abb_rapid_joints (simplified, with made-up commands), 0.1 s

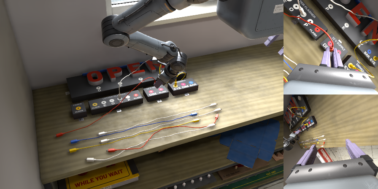R joints -53 50 34 132 -73 -5 -70, 209 -319 239, 13 51 -85, -18 -83 -53, 94. L joints 43 44 -104 107 -24 -75 -23, 348 224 68, 47 26 -84, 60 -79 10, 11. Torso joints 627. Base. Camera -694 687 897, 74 -27 -62, -34 -94 0
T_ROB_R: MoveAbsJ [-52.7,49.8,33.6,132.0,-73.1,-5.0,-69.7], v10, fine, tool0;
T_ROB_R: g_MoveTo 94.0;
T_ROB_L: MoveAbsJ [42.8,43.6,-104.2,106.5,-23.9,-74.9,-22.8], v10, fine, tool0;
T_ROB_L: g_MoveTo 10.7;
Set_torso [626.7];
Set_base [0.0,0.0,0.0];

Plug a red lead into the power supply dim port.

T_ROB_L: MoveAbsJ [49.6,37.7,-117.0,102.1,-18.6,-79.4,-23.8], v600, fine, tool0;
T_ROB_L: g_MoveTo 0.0;
